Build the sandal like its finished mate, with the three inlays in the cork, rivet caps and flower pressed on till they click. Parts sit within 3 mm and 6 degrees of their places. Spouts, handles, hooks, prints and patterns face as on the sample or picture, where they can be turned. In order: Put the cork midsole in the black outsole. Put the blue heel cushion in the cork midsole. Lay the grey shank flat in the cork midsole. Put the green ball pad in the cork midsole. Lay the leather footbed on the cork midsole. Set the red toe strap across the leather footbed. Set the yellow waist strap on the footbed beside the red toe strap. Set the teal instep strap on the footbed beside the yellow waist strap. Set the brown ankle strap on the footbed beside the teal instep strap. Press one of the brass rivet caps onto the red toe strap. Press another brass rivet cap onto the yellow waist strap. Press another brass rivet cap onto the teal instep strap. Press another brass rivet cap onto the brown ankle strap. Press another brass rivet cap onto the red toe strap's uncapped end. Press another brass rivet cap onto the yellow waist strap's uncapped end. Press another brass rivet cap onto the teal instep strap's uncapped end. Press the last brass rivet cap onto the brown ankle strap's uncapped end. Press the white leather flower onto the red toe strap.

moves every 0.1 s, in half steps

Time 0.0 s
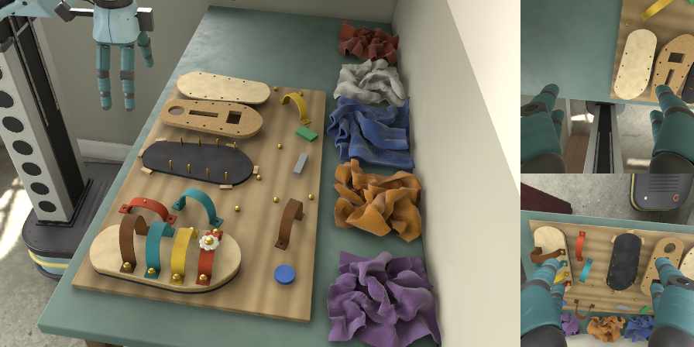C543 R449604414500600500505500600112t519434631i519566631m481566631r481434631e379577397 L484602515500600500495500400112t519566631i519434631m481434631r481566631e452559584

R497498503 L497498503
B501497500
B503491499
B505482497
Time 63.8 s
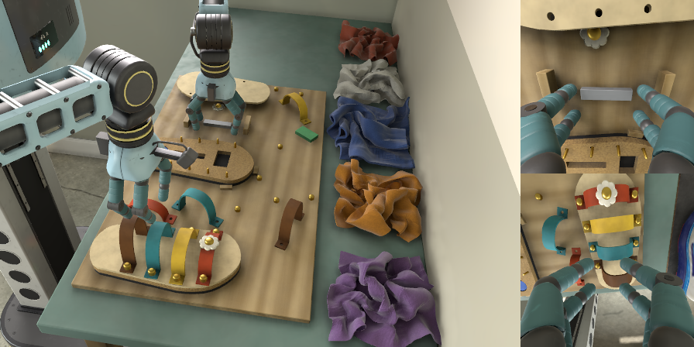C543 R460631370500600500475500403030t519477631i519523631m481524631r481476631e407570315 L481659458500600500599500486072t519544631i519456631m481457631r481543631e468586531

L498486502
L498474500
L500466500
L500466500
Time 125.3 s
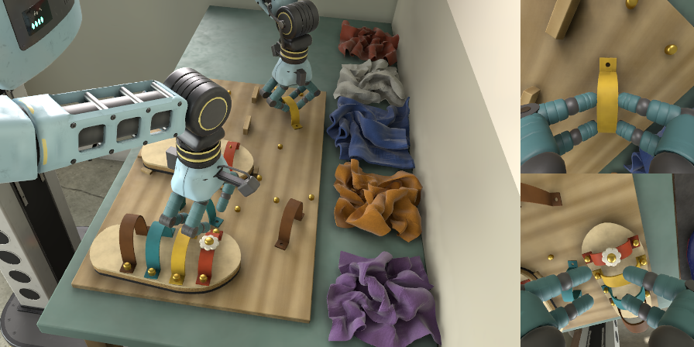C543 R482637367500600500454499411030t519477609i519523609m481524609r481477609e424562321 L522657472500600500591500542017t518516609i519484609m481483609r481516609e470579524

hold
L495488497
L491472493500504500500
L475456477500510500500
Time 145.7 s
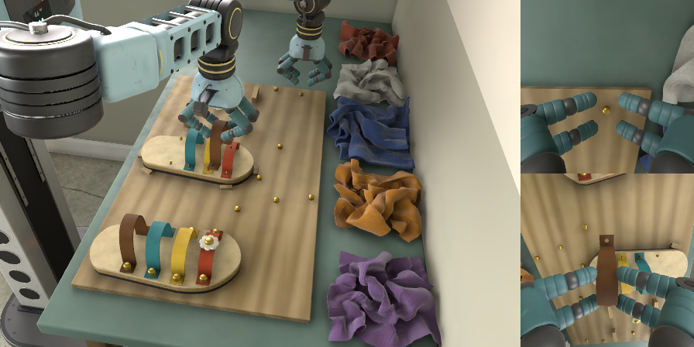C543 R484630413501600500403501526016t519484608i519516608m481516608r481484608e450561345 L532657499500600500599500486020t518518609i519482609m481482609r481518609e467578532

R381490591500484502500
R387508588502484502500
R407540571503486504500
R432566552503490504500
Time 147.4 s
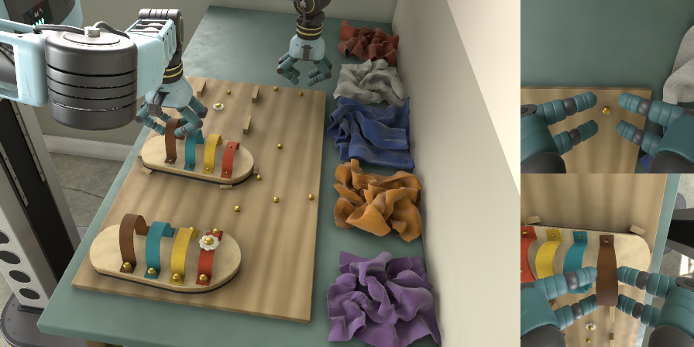C543 R461645430500600501401500514016t519484608i519516608m481516608r481484608e456568356 L532657499500600500599500486020t518518609i519482609m481482609r481518609e467578532

R498512498
R498510498
hold
hold
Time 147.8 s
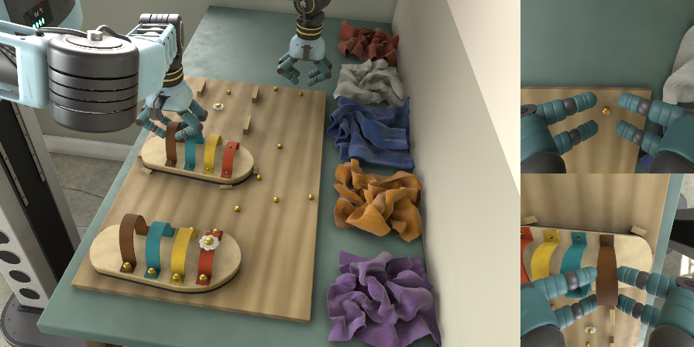C543 R461647430500600501401500515016t519484608i519516608m481516608r481484608e456569357 L532657499500600500599500486020t518518609i519482609m481482609r481518609e467578532

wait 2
Rt500501500i500498499m500498499r500503499
Rt500500501i500500501m500500499r500500499
Rt500498500i500502500m500502500r500498500
Rt500496500i500504500m500503500r500496500
Rt500497499r500497500
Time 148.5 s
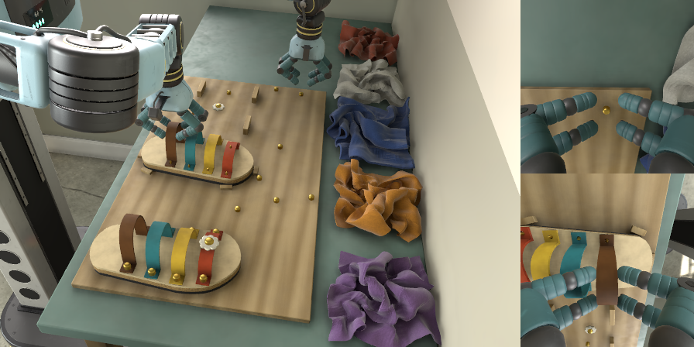C543 R461647430500600501401500515020t519481609i519518609m481518608r481482608e456569357 L532657499500600500599500486020t518518609i519482609m481482609r481518609e467578532

Rm500502500
Rt500499500m500502500
Ri500501500r500499500
R500488498t500499501
R502466498m500501501e499480496
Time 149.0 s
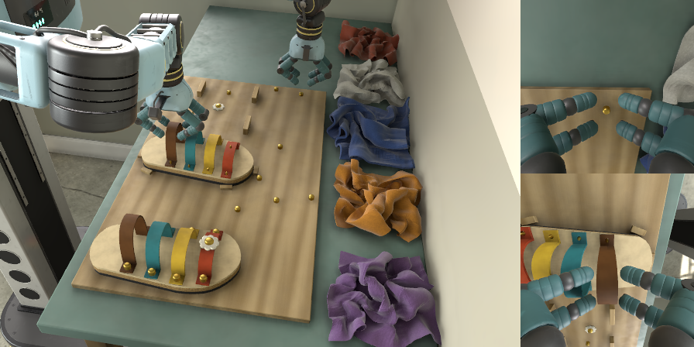C543 R461646430500600501401500515026t519479609i519521609m481521608r481479608e456569357 L532657499500600500599500486020t518518609i519482609m481482609r481518609e467578532

R526454486500506500500r500499501e494470489
R564460469500516500500
R599476454500522500500
R621490443500526500500
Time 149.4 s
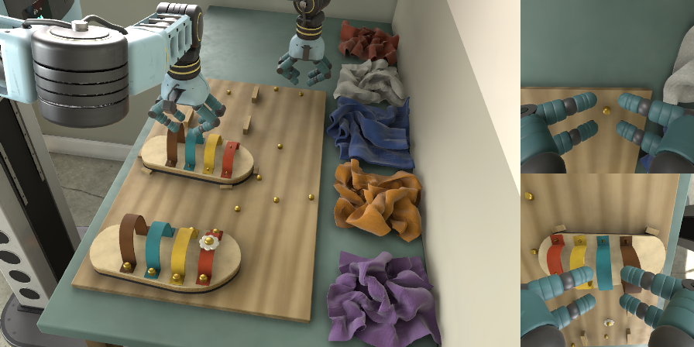C543 R472640426500600501403500523026t519479609i519521609m481521609r481479609e455565354 L532657499500600500599500486020t518518609i519482609m481482609r481518609e467577532

R629504440500528500500
R631514438500530500500
R631524440500530498500
R629532440498530498500
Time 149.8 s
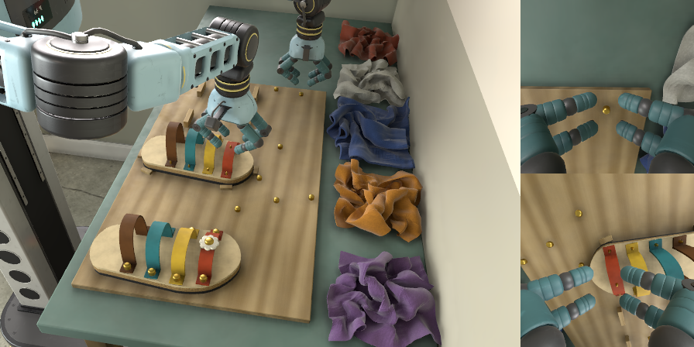C543 R494643416499600501408499538026t519479609i519521609m481521609r481479609e454567352 L532657499500600500599500486020t518518609i519482609m481482609r481518609e467577532

R627542440498530498500
R625548440498528498500
R619552443500528498500
R612552448499526496500
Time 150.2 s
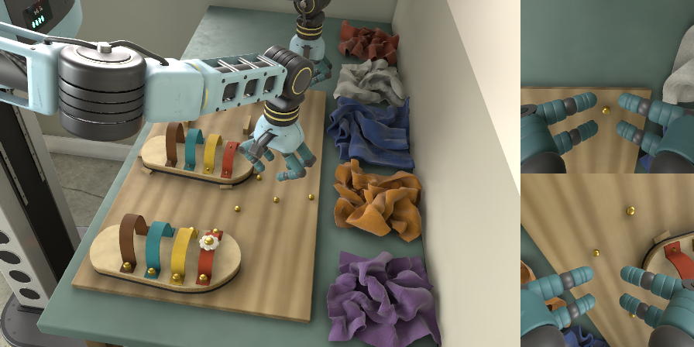C543 R514651407498600501415498552026t519479609i519521609m481521609r481479609e457573359 L532657499500600500599500486020t518518609i519482609m481482609r481518609e467577532

R597548454499524496500
R578540463497520496500
R553528475497514496500
hold
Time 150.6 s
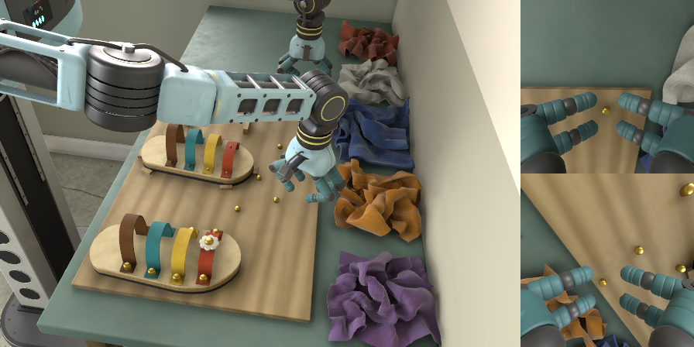C543 R527657401499600501421499561026t519479609i519521609m481521609r481479609e459580372 L532657499500600500599500486020t518518609i519482609m481482609r481518609e467577532

hold
hold
hold
hold
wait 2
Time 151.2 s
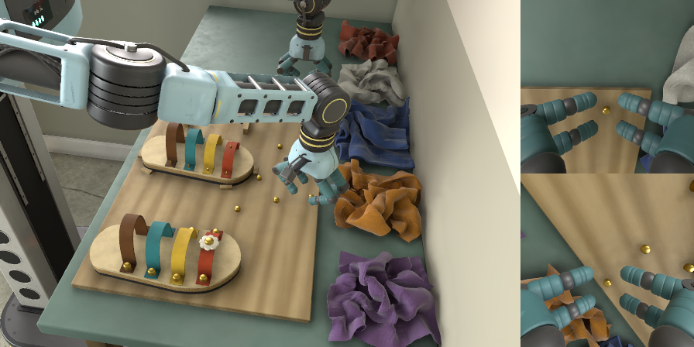C543 R528657401500600500421500562026t519479609i519521609m481521609r481479609e459581374 L532657499500600500599500486020t518518609i519482609m481482609r481518609e467577532

hold
R494496497
hold
hold
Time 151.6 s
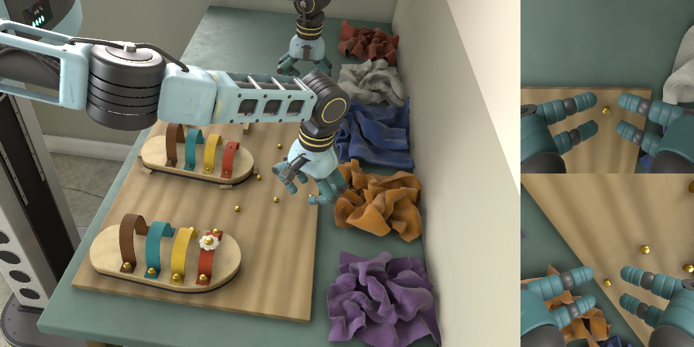C543 R528657401500600500421500562026t519479609i519521609m481521609r481479609e459581373 L532657499500600500599500486020t518518609i519482609m481482609r481518609e467577532

hold
hold
R496508499t500501500i500499500m500499499r500501499
R498518498t500502499i500497499m500497498r500503498
R496528499t500503500i500497500m500497500r500503500
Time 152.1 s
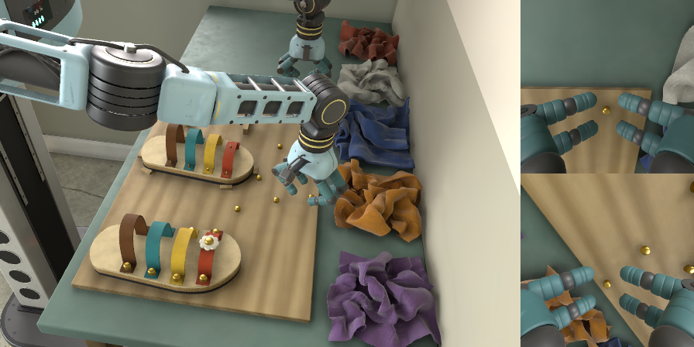C543 R528658401500600500421500562024t519480609i519520609m481521609r481479609e459581374 L532657499500600500599500486020t518518609i519482609m481482609r481518609e467577532

R496530499t500501499i500498499m500497499r500503499
R496526499t500501501i500499501m500499501r500501501
R496520499t500501499i500498499m500498499r500502499
Rt500499501i500501501m500500501r500500501
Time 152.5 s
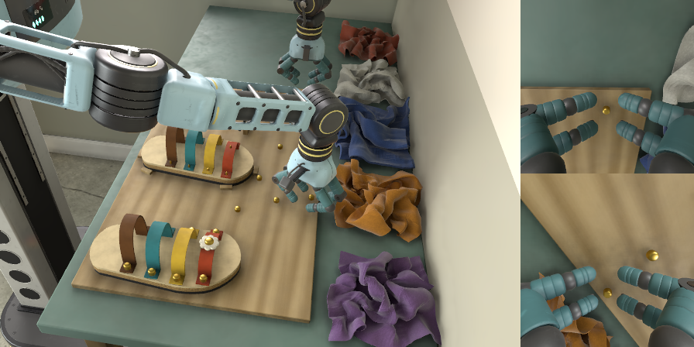C543 R528663401500600500421500562020t519481609i519518608m481518608r481482609e458584377 L532657499500600500599500486020t518518609i519482609m481482609r481518609e467577532

Rt500500501i500500501
hold
Rt500501500
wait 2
Rt500505500i500495500m500495500r500505500
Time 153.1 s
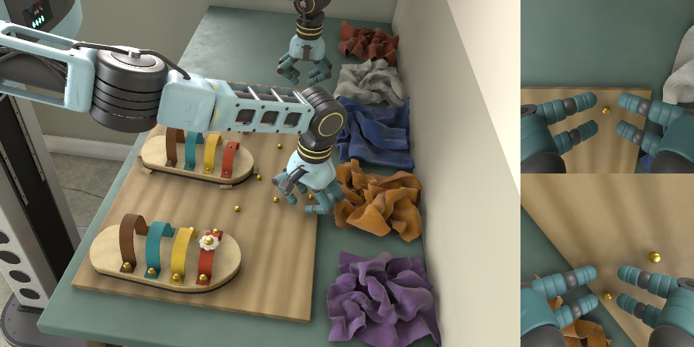C543 R528664401500600500421500562020t519482609i519518609m481518609r481482609e458585377 L532657499500600500599500486020t518518609i519482609m481482609r481518609e467577532

hold
Rt500505500i500495500m500495500r500505500
Rt500505500i500495500m500495500r500505500
Rt500505500i500495500m500495500r500505500
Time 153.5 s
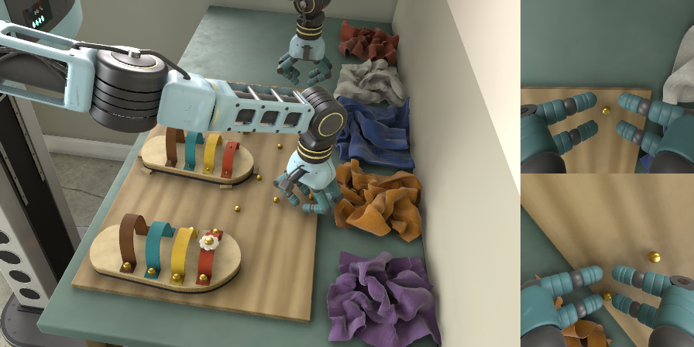C543 R528664401500600500421500562007t519489609i519512609m481512609r481488609e458585377 L532657499500600500599500486020t518518609i519482609m481482609r481518609e467577532

Rt500505500i500495500m500495500r500505500
Rt500505500i500495500m500495500r500505500
Rt500505500i500495500m500495500r500505500
Rt500500499i500499498m500498498r500502498
Rt500499498i500499497
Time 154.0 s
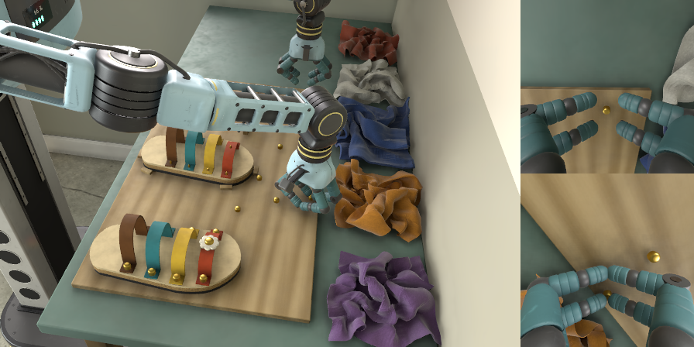C543 R528664401500600500421500562000t519494610i519507610m481509610r481491610e458584377 L532657499500600500599500486020t518518609i519482609m481482609r481518609e467577532

R496498499r500502497
R496496499t500501499i500498498m500497497r500503497
R494486499
R488472500500496500500t500502499i500497498m500496497r500504497
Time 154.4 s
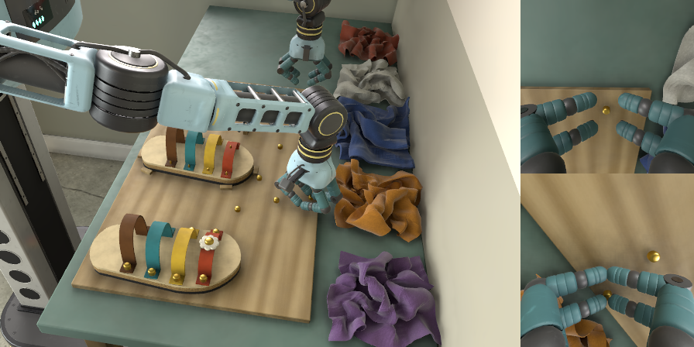C543 R528663401500600500421500562000t519493608i519507608m481509609r481492609e458584377 L532657499500600500599500486020t518518609i519482609m481482609r481518609e467577532

R468460502500488500500t500501500i500499500m500498499r500502499
R435456509500476500500t500500501
R405458515502466500500t500499500
R385462518502460502500t500500499
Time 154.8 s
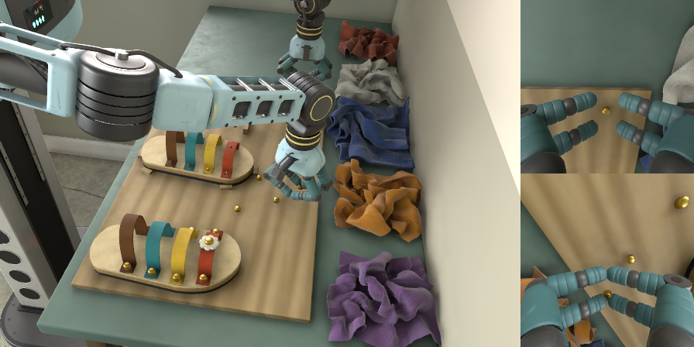C543 R520657402501600500415501553000t519493609i519507608m481509609r481492609e457578364 L532657499500600500599500486020t518518609i519482609m481482609r481518609e467577532

R378468521502458502500
R376474521500456502500t500502499i500497498m500496497r500504497e477466433
R380480523500456502500t500503498i500496497m500494496r500506496
R388486520500460502500t500502499i500498498m500496497r500504497
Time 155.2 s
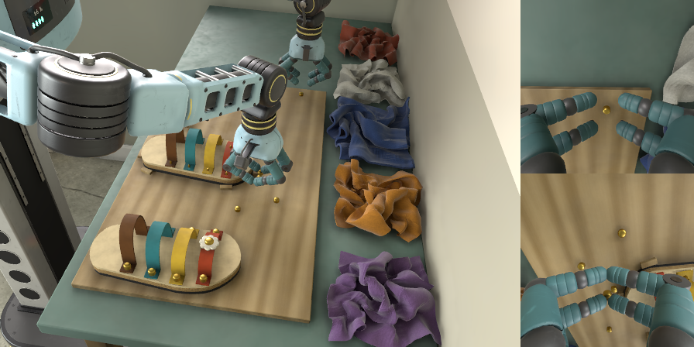C543 R501652406501600500405501531000t519493608i519506608m481509609r481492609e453572351 L532657499500600500599500486020t518518609i519482609m481482609r481518609e467578532

R405494517501466504500t500500501i500501500m500498499r500502499
R429508512501476504500
R455512508500484502500
Rt500501499i500498499m500497498r500503498
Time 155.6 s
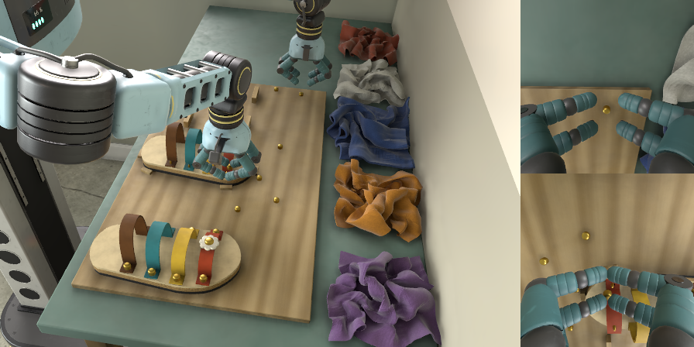C543 R489653408501600500401500516000t519493609i519507608m481509609r481492609e451571347 L532657499500600500599500486020t518518609i519482609m481482609r481518609e467578532

R488504502t500502497i500496497m500495496r500505496
R494502501500498502500t500503498i500495497m500494496r500506496
Rt500501499i500498498m500496497r500504497
Rt500499501i500500501m500498499r500502499
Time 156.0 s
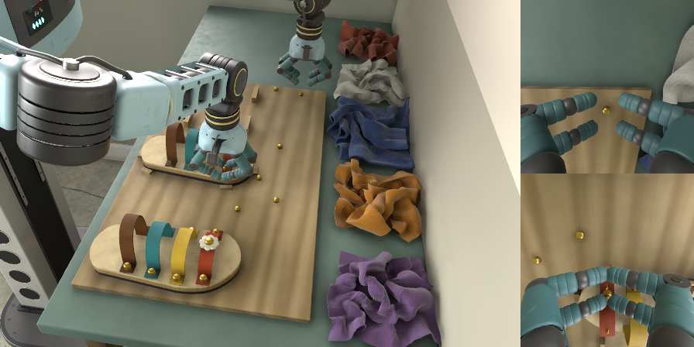C543 R487653409500600500401500514000t519494608i519506607m481509609r481492609e451571346 L532657499500600500599500486020t518518609i519482609m481482609r481518609e467578532

R498498498
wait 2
Rt500502499i500497498m500496497r500504497
R500500498t500503498i500495497m500494496r500506496
Ri500496497
Rt500500499i500500499m500498499r500502499
Rt500499500i500501500
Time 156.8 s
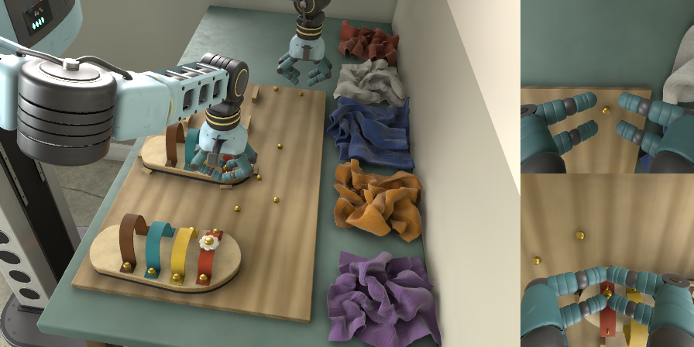C543 R488653409500600500401500514000t519493608i519506608m481509609r481492609e451572346 L532657499500600500599500486020t518518609i519482609m481482609r481518609e467578532

Rt500500501
Rt500501500
Rt500502499i500497498m500496497r500504497
R498504500t500503498i500495497m500494496r500506496
R500508502t500503498
R500512502t500499500i500501500m500498499r500502499
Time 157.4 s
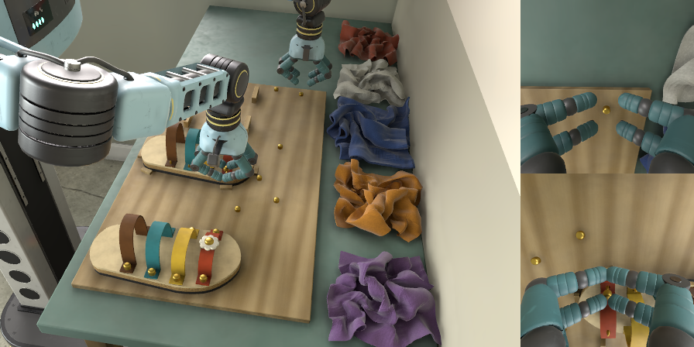C543 R488654409500600500401500514000t519494608i519506608m481509609r481492609e451572347 L532657499500600500599500486020t518518609i519482609m481482609r481518609e467578532

R498512502t500499500i500501500
R498512500m500498498
R496512501t500501499i500499499m500497498r500503498
R498514500t500503498i500496497m500495496r500505496
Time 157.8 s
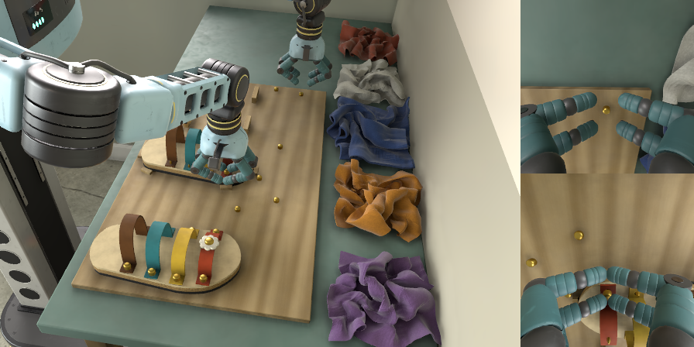C543 R488656409500600500401500514000t519493608i519507608m481508609r481492609e451573347 L532657499500600500599500486020t518518609i519482609m481482609r481518609e467578532

R498518500i500495497m500494496
R498520500t500502499i500498499m500496497r500504497
R498526498t500500501i500500501m500498499r500502499
R498528498
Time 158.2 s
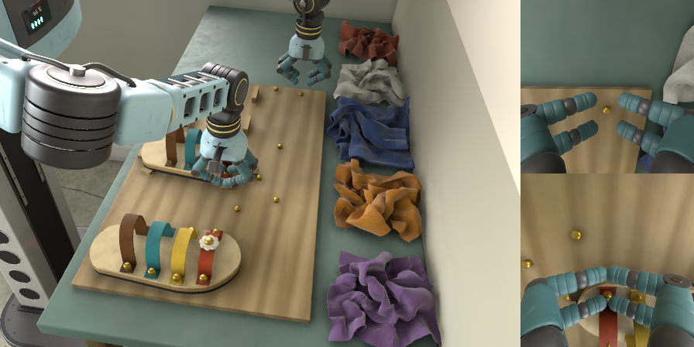C543 R488658409500600501401500514000t519493608i519506608m481509607r481491607e452574348 L532657499500600500599500486020t518518609i519482609m481482609r481518609e467578532

R497530496r500502500
R497528496i500500499m500498501r500502501
R497528496
hold
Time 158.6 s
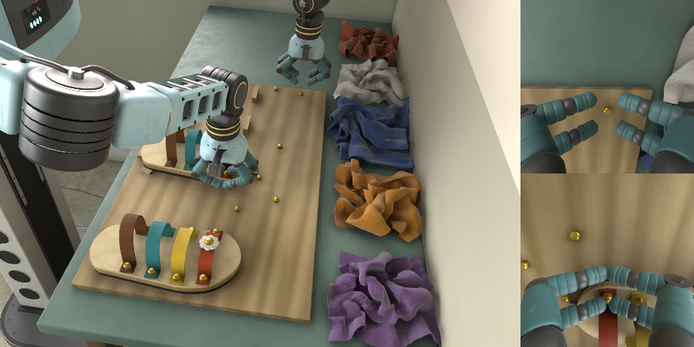C543 R488659409501600502401500514000t519493609i519507608m481509604r481491604e451575348 L532657499500600500599500486020t518518609i519482609m481482609r481518609e467578532

Rt500501498i500498498m500496502r500503502
R497512496
R497500496t500501499
R497488496t500500501i500499500m500498503r500502503
R497480496m500498503r500502503
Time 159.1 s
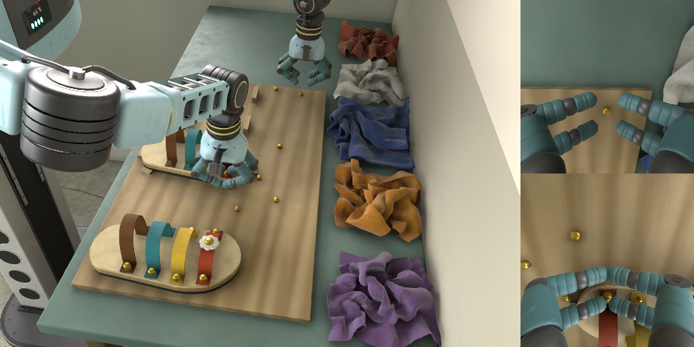C543 R488659409500600501401500514000t519493608i519507607m481509606r481491606e451575347 L532657499500600500599500486020t518518609i519482609m481482609r481518609e467578532

hold
R498488498
Rt500502498i500497498m500496497r500503498
Rt500503498i500496498m500495497r500504498
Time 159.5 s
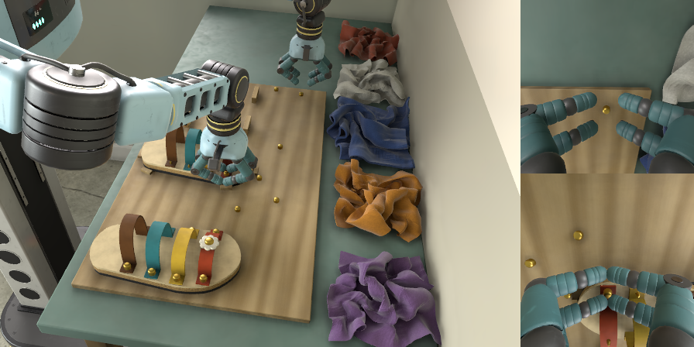C543 R488657409500600500401500514000t519493608i519507608m481508608r481493608e451574347 L532657499500600500599500486020t518518609i519482609m481482609r481518609e467578532

Rt500502499i500498499m500497499r500502499
R498498498t500501500i500499500m500499500r500501500
Rt500499500i500501500m500501500r500499500
R498500498t500495501i500505501m500505501r500495501
Rt500491501i500510501m500509501r500491501
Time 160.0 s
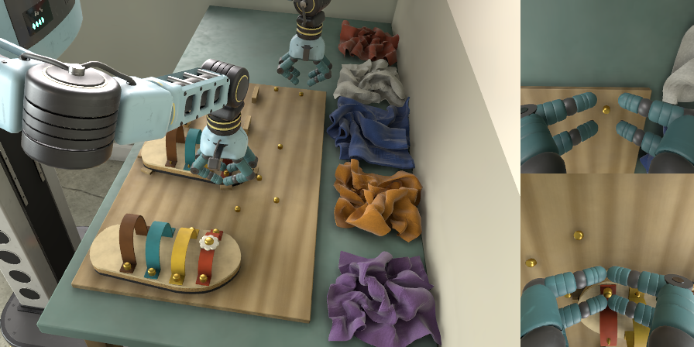C543 R488656409500600500401500514002t519490609i519509609m481509608r481491608e451573347 L532657499500600500599500486020t518518609i519482609m481482609r481518609e467578532

R498500500t500490500i500510501m500510501r500490501
R505492495
R519478489t500497500i500504500
R543474476
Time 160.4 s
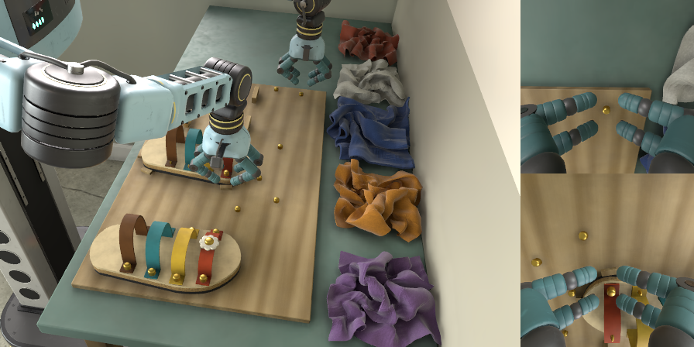C543 R490655408500600500401500514019t519482609i519517609m481518609r481483609e451573347 L532657499500600500599500486020t518518609i519482609m481482609r481518609e467578532

R573476462
R592490453
R598508452
R587520456500500498500
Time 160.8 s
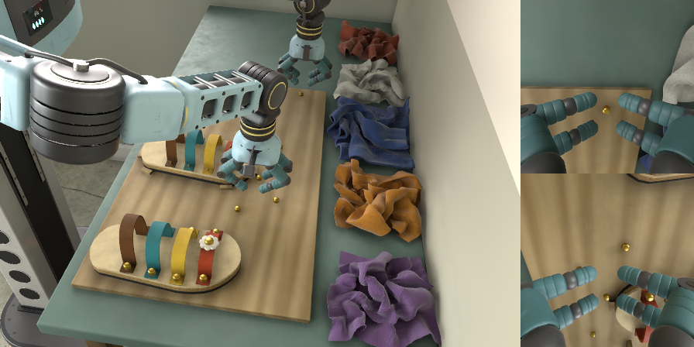C543 R504654401499600500401499514020t519482609i519518609m481518609r481482609e452573349 L532657499500600500599500486020t518518609i519482609m481482609r481518609e467578532

R572524464
R549520473
R526512484
hold
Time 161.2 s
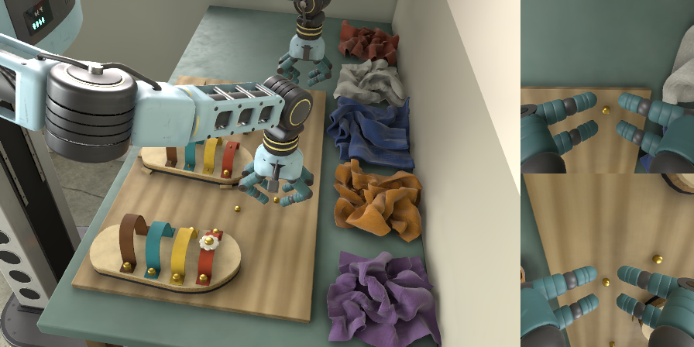C543 R512657397499600500401499514020t519482609i519518609m481518609r481482609e454576353 L532657499500600500599500486020t518518609i519482609m481482609r481518609e467578532

hold
hold
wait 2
R498510498
R498520500
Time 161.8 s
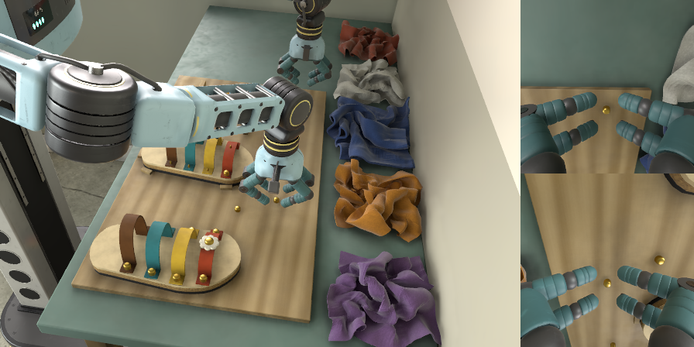C543 R513657397500600500401500514020t519482609i519518609m481518609r481482609e454577354 L532657499500600500599500486020t518518609i519482609m481482609r481518609e467578532

R498528500
R498528500
R498526498
R498520498
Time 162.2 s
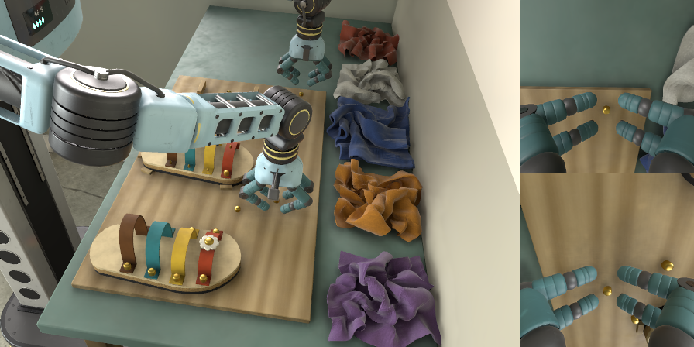C543 R513662397500600500401500514020t519482609i519518609m481518609r481482609e454579355 L532657499500600500599500486020t518518609i519482609m481482609r481518609e467578532

R498512498
hold
hold
hold
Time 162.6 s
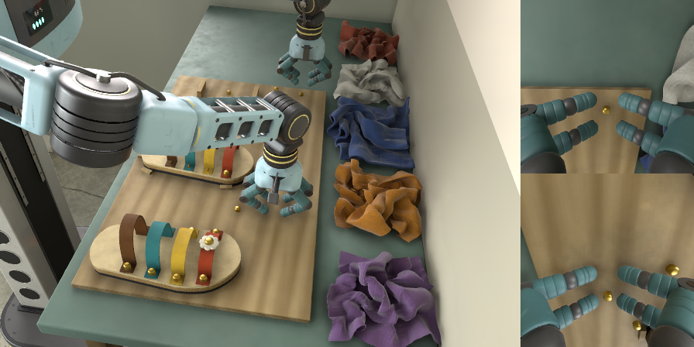C543 R513664397500600500401500514020t519482609i519518609m481518609r481482609e454580355 L532657499500600500599500486020t518518609i519482609m481482609r481518609e467578532

hold
Rt500505500i500495500m500495500r500505500
hold
Rt500505500i500495500m500495500r500505500
Rt500505500i500495500m500495500r500505500
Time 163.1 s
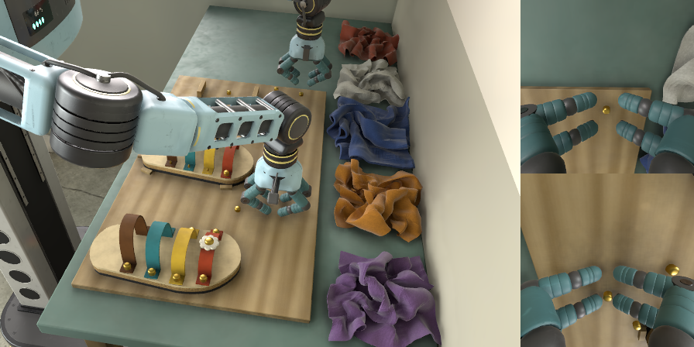C543 R513664397500600500401500514010t519487609i519513609m481513609r481487609e454580355 L532657499500600500599500486020t518518609i519482609m481482609r481518609e467578532

Rt500505500i500495500m500495500r500505500
Rt500505500i500495500m500495500r500505500
Rt500505500i500495500m500495500r500505500
Rt500504500i500495500m500497500r500503500
